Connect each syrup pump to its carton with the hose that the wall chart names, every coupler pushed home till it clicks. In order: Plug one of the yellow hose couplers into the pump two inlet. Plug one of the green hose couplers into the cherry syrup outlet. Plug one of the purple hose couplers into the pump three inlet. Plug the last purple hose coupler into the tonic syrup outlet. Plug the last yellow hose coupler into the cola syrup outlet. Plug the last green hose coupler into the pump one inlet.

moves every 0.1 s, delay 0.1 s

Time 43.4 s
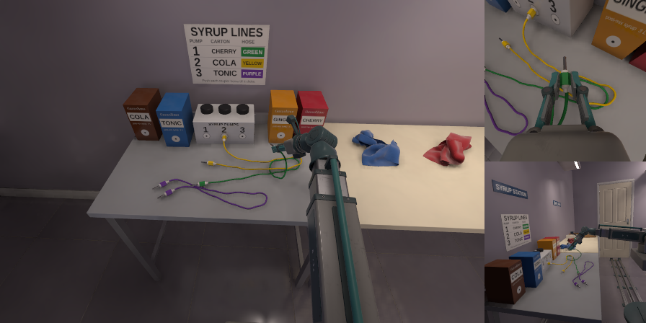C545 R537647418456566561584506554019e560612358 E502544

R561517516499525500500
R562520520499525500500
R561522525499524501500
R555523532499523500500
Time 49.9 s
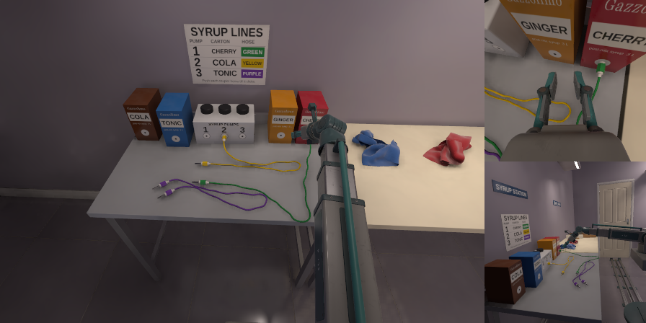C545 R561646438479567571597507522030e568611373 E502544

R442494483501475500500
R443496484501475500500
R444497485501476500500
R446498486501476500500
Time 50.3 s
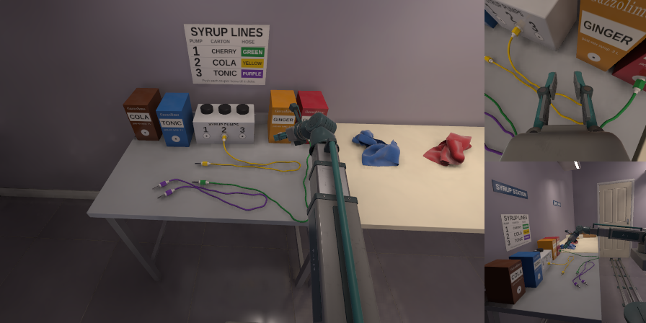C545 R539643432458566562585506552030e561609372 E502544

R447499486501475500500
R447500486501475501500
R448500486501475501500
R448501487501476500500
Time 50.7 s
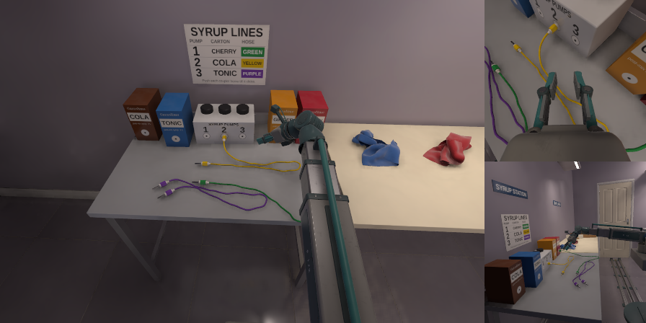C545 R521643427442565548567505574030e553609374 E502544

R449501487501476500500
R448502487501476500500
R449503487501475500500
R449504486500475500500
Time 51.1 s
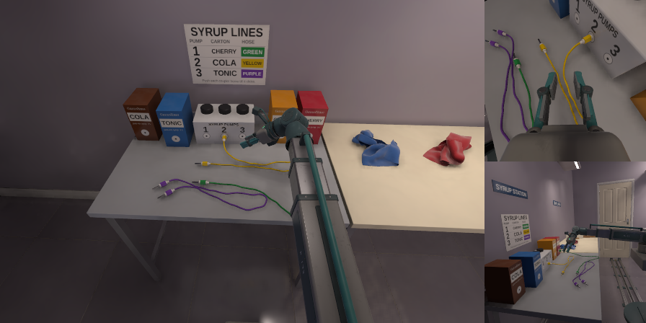C545 R506643423432565534547504588030e544609379 E502544

R449504486500476500500
R449505486501476500500
R448505486501476500500
R448506487501476500500
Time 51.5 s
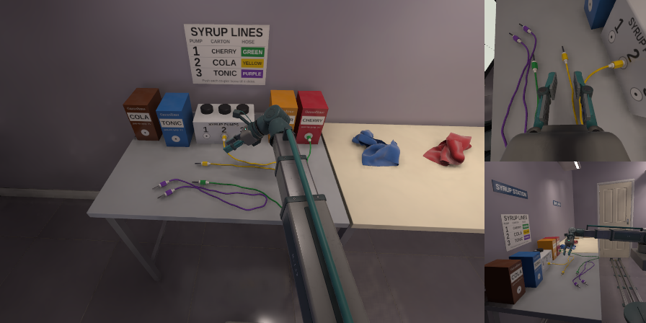C545 R486645418425565511517503598030e532610386 E502544

R448507486501476500500
R447508486501476500500
R446509485501475500500
R444511484501475500500
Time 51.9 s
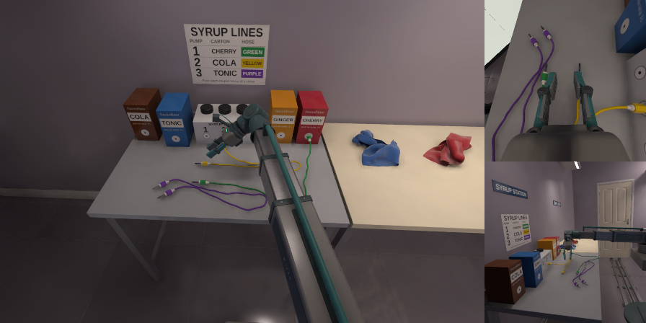C545 R470647414425565493493502600030e518612394 E502544

R443513484501476499500
R442515482501476499500
R442518482501477499500
R446521482500478500500
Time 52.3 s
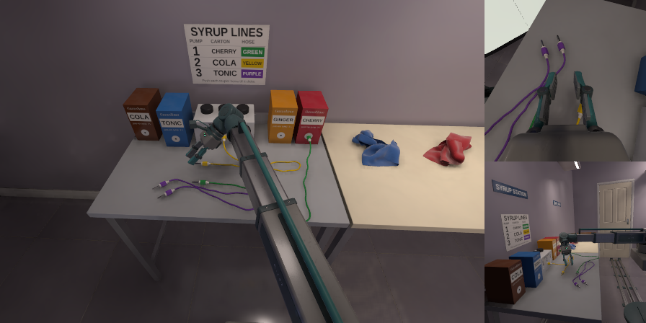C545 R449652408431566471462501592030e498615400 E502544

R452523483500481500500
R465521486500486500500
R477517489501490500500
R488511493
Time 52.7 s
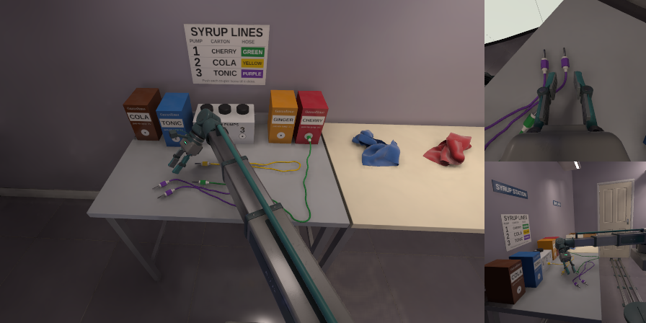C545 R433659403439567457443501582030e479621404 E502544

R495506497
R498502499
hold
hold
hold
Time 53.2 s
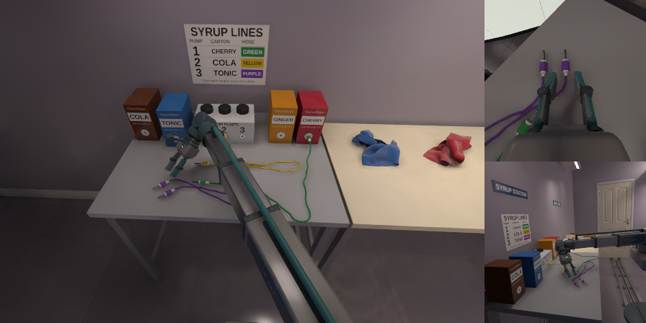C545 R431661402440567456440500580030e475623404 E502544

R492503494
R485507489
R478512484
R478516484
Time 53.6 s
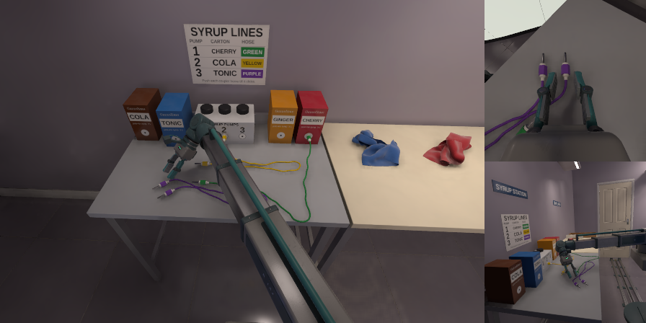C545 R428662400440567456440500580030e473624403 E502544

R484519488499500500500
R491520493
R497517498
R499512500
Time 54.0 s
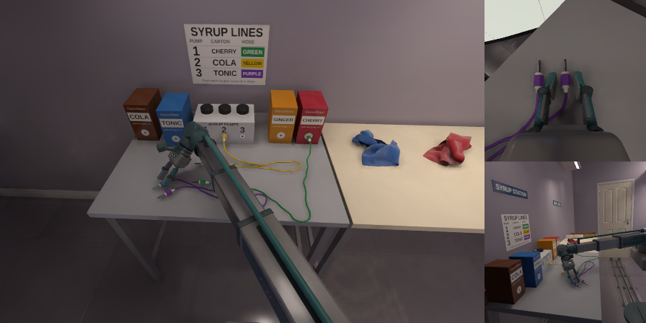C545 R423669396440566455440501580031e468629399 E502544

hold
R500503500
hold
R501500500500500500470
hold
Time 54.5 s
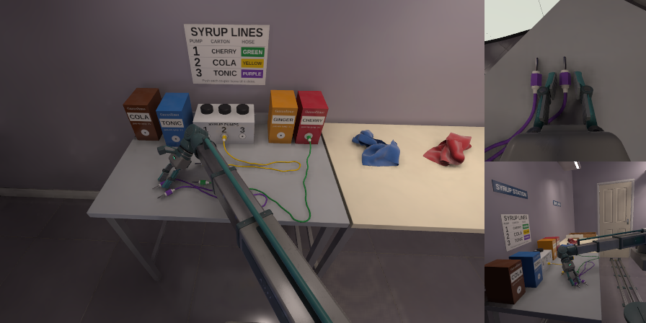C545 R423671396440566455440501580031e468632399 E502544

R500500500
hold
hold
R500500500
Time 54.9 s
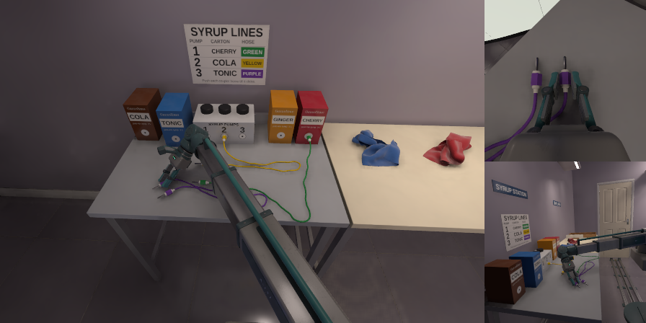C545 R423671396440566455440501580020e468632399 E502544

hold
hold
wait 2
R500489500503503502500
R501477501505506504500
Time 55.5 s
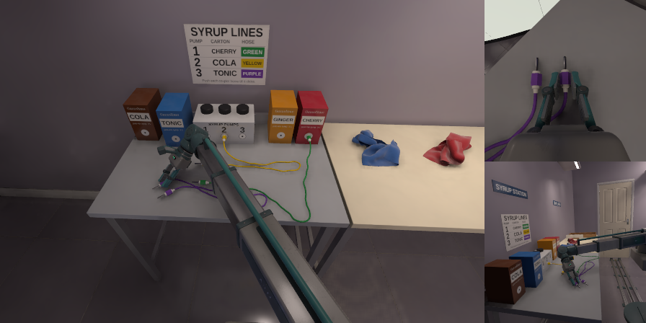C545 R423671396440566455440501580019e468632399 E502544

R504468502508512507500
R508467504510516510500
R512469505510518511500
R516472506510519512500
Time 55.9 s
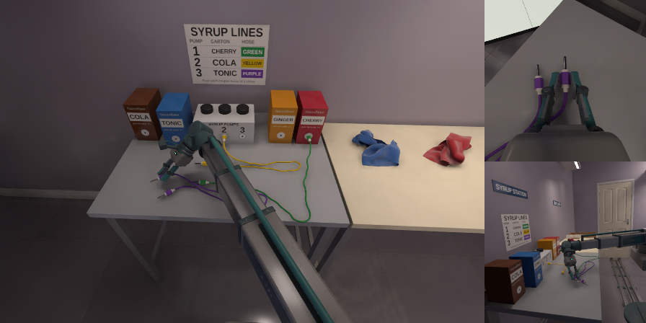C545 R424662397432565467450491586019e474625393 E502544

R519474507509520512500
R521477508509521512500
R522480508508521512500
R523482509508521512500
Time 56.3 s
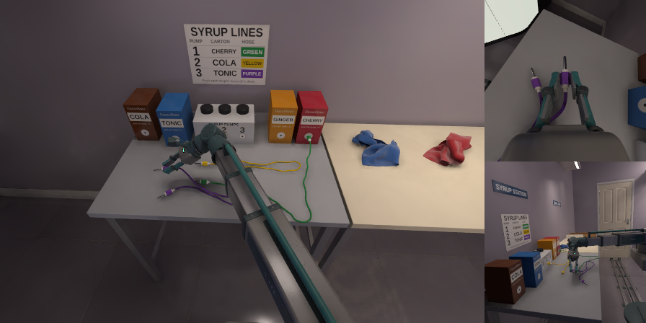C545 R431652399417556495476474593019e486621381 E502544

R525484509508521512500
R526486509507521512500
R527488510507521513500
R527489510506521513500
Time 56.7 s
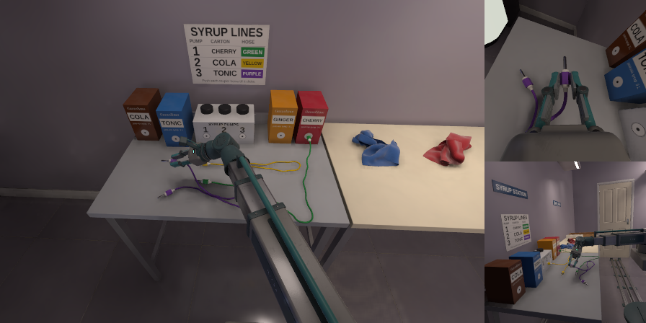C545 R439647402412544520503464593019e497622369 E502544

R527491510506521513500
R528492510506521512500
R529495510505521512500
R529496511505521512500
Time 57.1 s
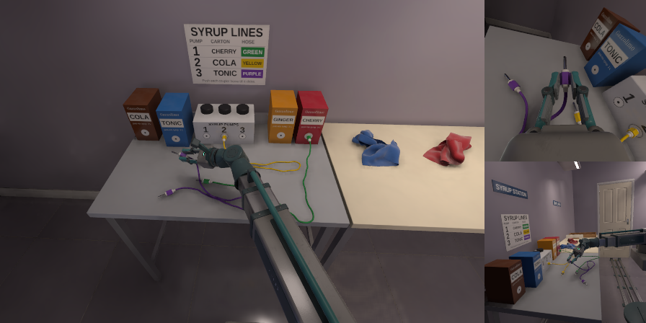C545 R448644405415528543531460586019e504627358 E502544

R529497511505521512500
R529498511504522512500
R529500511503523511500
R529502511502523510500
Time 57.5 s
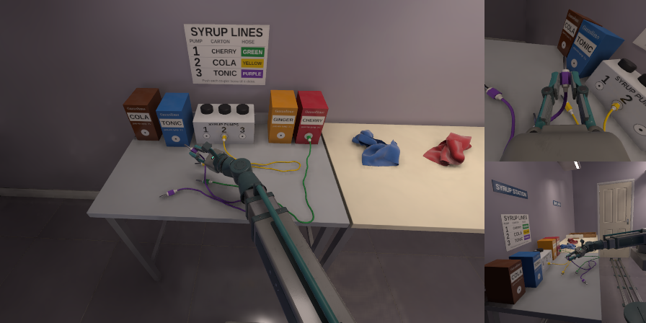C545 R457643409423515562553461575019e509632350 E502544

R530503511501524508500
R531505512500524507500
R531507512497524505500
R531508512494524504500
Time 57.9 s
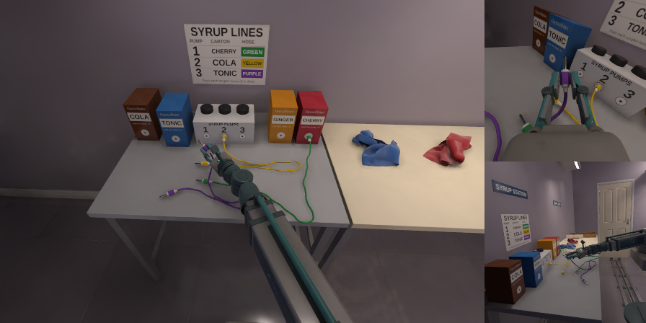C545 R468644413444506583577468555019e509637343 E502544

R531509513491523503500
R531510513490523503500
R531511514489522503500
R530512515488522502500
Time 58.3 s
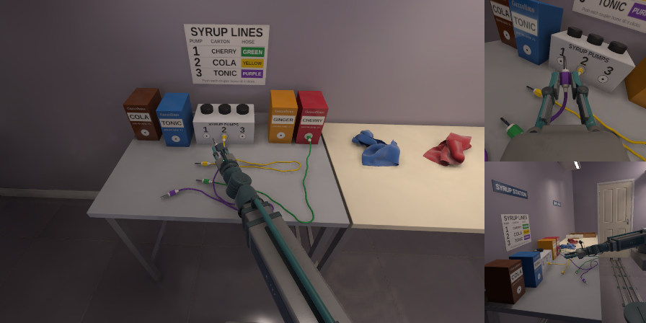C545 R479647417468513594591475535019e507637341 E502544

R529513515486520502500
R528515516483519501500
R527517517481516502500
R526517518480515502500
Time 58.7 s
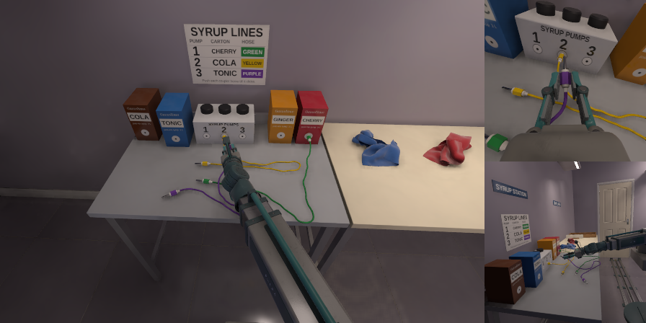C545 R488651422487526596597481518019e504634344 E502544

R525518520479513502500
R524517523478512503500
R520516527478511503500
R516513529480510503500
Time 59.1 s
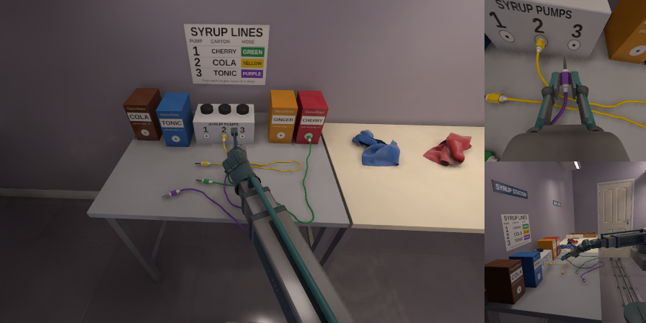C545 R497657428501548588599487506019e505629355 E502544

R510509527484508502500
R505504521489505502500
R502501514
R501500508
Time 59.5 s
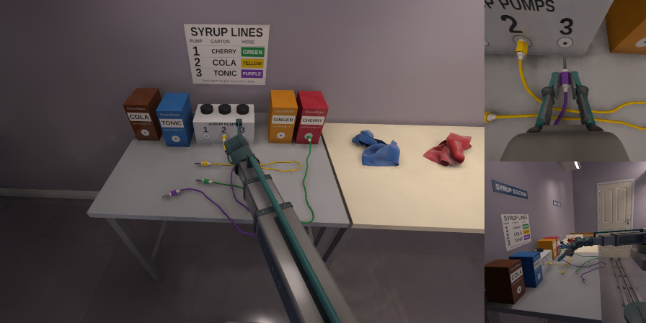C545 R501661438507566575600491498019e504624370 E502544

hold
hold
hold
R500500506500501500500
R500499512
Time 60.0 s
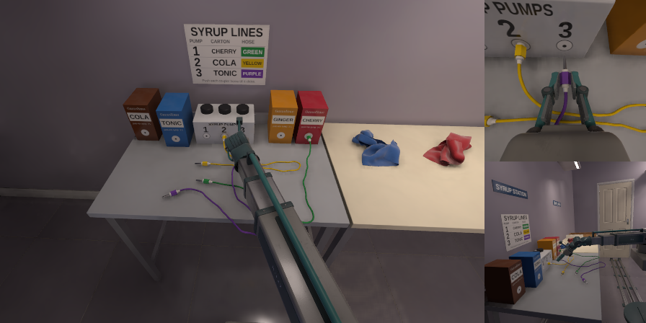C545 R501661439507566575600491498019e504623373 E502544

R500500516
R500500517
R500500515
R500500514
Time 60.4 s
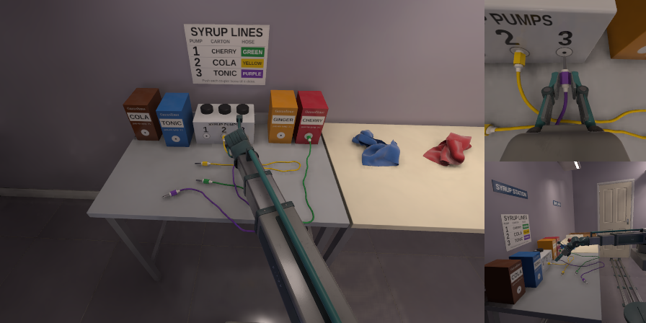C545 R501661443508566574600491497019e504623377 E502544

R500499514
R500499515
R500500515
R500500516
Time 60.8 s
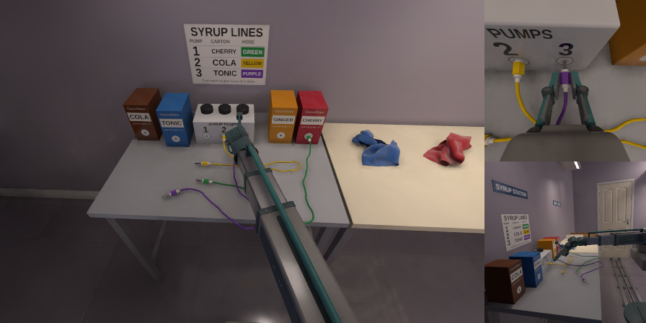C545 R501661448508567574600491497019e504623382 E502544

R500501515
R500501516
R500501515502500500500
R500501512
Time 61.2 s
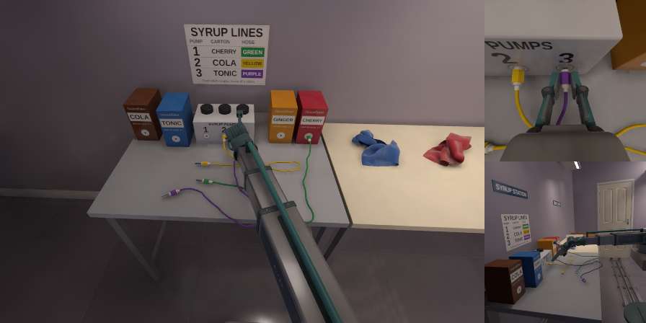C544 R501661452508567574600491497019e504623386 E502544

hold
R500501508
R500500503
R500500498
R500500497
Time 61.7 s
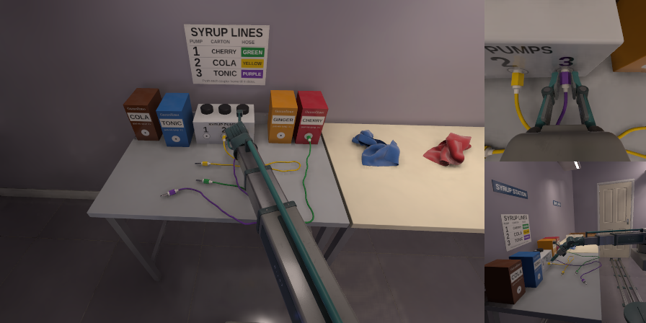C544 R501661453508567574600491497019e503623387 E502544

hold
hold
R500499498500500500514
R500499499500500500511
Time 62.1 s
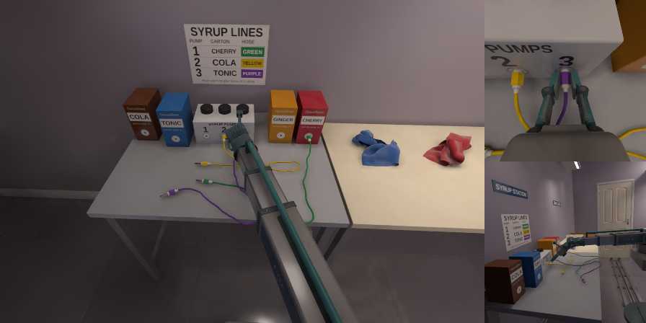C545 R501661452508566575600491497019e504624386 E502544

hold
R500497498
R500491494501500500500
R500483487503499500500
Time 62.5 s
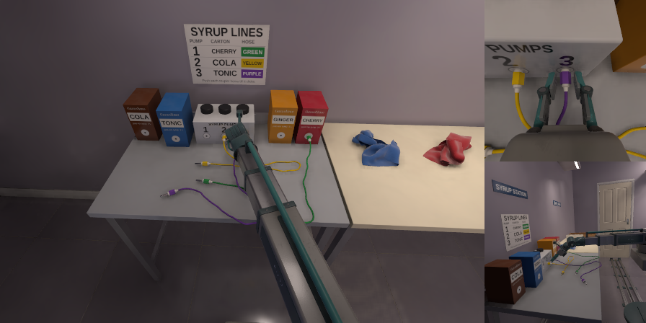C545 R501660452508566575600491497031e504623385 E502544

R499476482510498499500
R497473480516496498500
R493474479521494497500
R489476478523492497500
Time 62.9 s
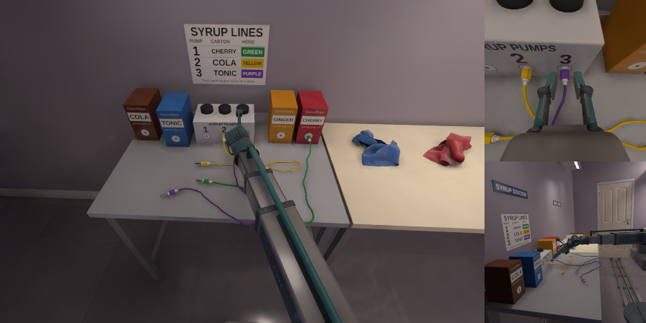C545 R501652446507556582599490499030e504621378 E502544

R486479477523491497500
R485482477522489497500
R483485477521488497500
R481488477520486497500
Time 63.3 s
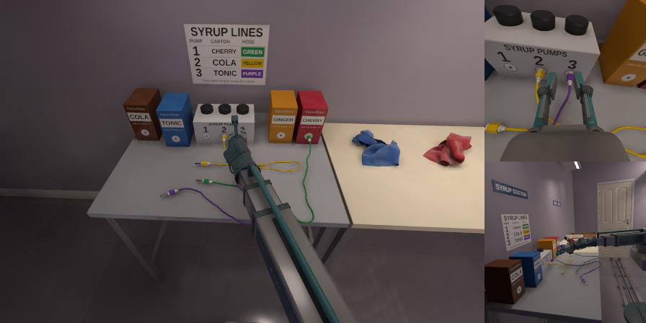C545 R496645439499533594599486506030e505626363 E502544

R479490476518484497500
R478492476515481497500
R477494476512479497500
R477496477510478497500
